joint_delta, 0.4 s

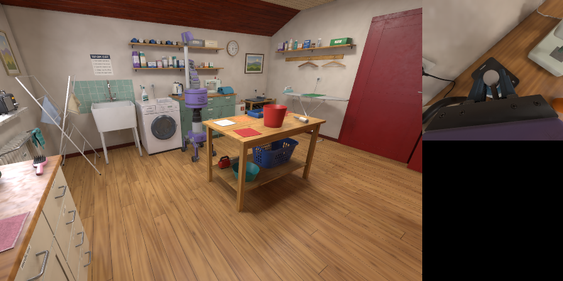R joints 1 16 11 18 107 -8 72, 758 -257 340, 59 -44 -68, -60 -80 0, 30. Torso joints 183. Base. Camera -2442 1222 553, 79 -48 -38, -52 -85 -1

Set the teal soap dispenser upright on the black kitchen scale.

R489557501436757499256485 B500500500
